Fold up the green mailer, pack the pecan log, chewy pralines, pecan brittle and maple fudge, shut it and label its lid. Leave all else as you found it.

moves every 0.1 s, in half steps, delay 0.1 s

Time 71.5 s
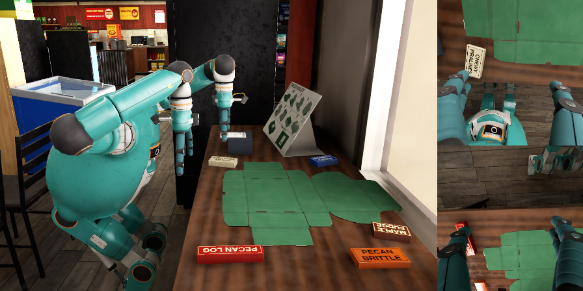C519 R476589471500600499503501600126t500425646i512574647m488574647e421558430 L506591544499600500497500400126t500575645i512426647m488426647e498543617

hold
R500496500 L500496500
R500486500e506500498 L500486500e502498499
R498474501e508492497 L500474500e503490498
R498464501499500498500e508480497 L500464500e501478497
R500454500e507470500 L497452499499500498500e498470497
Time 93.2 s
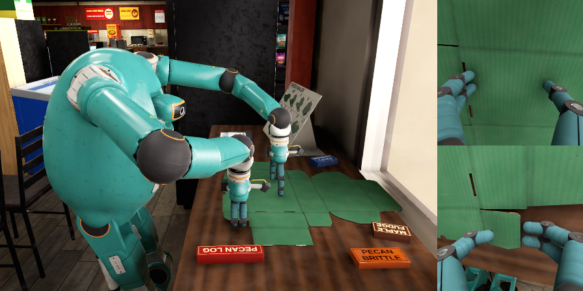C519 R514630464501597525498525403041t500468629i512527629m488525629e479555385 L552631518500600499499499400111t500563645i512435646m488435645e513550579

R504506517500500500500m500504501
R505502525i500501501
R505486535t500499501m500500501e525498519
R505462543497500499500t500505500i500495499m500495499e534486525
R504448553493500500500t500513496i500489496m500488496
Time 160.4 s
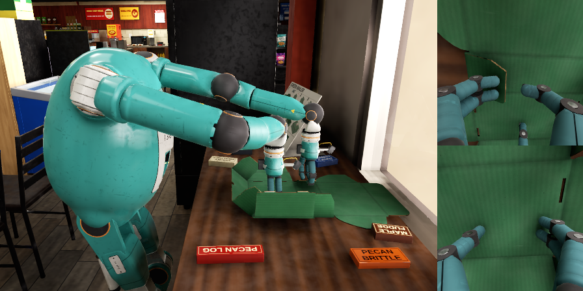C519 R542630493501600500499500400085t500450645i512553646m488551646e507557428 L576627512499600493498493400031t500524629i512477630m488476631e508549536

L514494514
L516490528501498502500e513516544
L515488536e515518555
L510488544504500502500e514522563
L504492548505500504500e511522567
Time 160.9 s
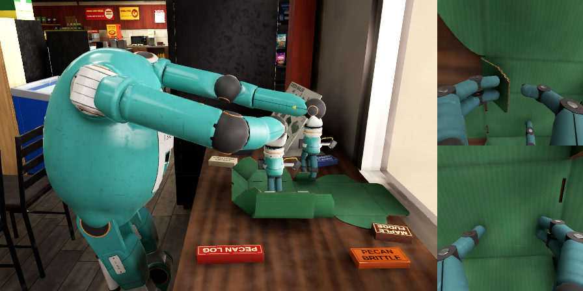C519 R542630493501600500499500400085t500450645i512553646m488550646e507557428 L579623519499600494499494400030t500524629i512477630m488477631e510552544

L498496547505500504500
L492500542506502506500
L492500534505502504500
L494502523504500502500
Rt500502501 L496504512502500503500
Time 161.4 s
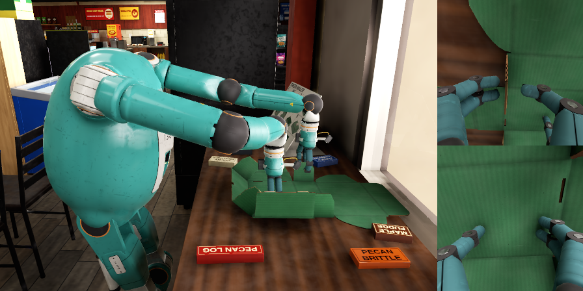C519 R542630493501600500499500400085t500450645i512553646m488550646e507557428 L577622530496600499498499400030t500524629i512477630m488477631e512557560

hold
L503502498
hold
Lt500499500m500501500
Lt500495500i500505500m500505500
hold
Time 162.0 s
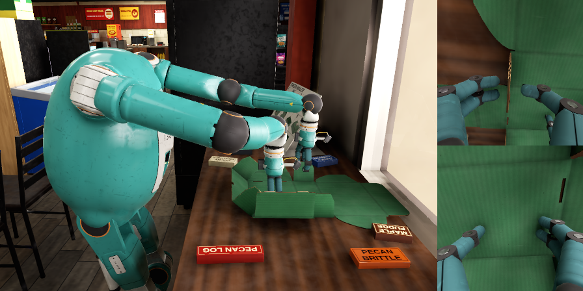C519 R542630493501600500499500400085t500450645i512553646m488550646e507557428 L576622531495600500498500400030t500524629i512477630m488477631e512558561

Lt500496500m500505500
Lt500497500i500505500m500505500
Li500505500m500505500
Lt500497500m500505500
Lt500497500i500505500m500505500
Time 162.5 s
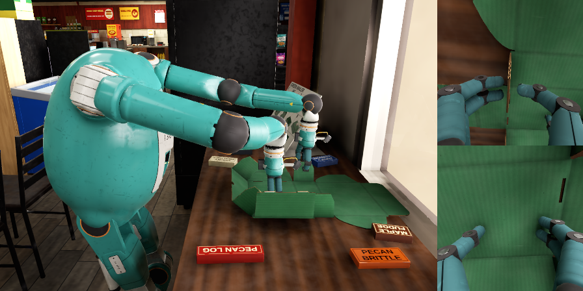C519 R542630493501600500499500400085t500450645i512553646m488550646e507557428 L576622531495600500498500400017t500518629i512484630m488484631e512558561

Lt500496500i500505500m500505500
Lt500496500i500505500m500505500
Lt500496500i500505500m500505500
Lt500496500i500505500m500505500
Lt500496500i500505500m500505500
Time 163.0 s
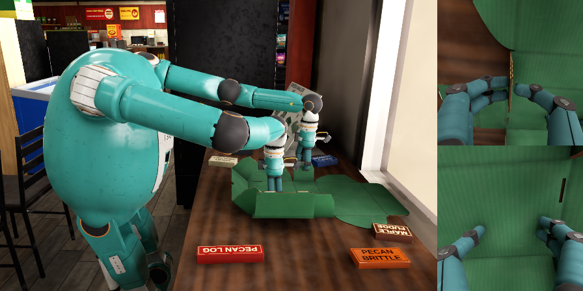C519 R542630493501600500499500400085t500450645i512553646m488550646e507557428 L576622531495600500498500400005t500513630i512491630m488491631e512558561

Lt500495500
Lt500496497i500503498m500504497
Lt500489491i500508494m500509493
Lt500483485i500514489m500515488
Lt500482486i500515490m500516489
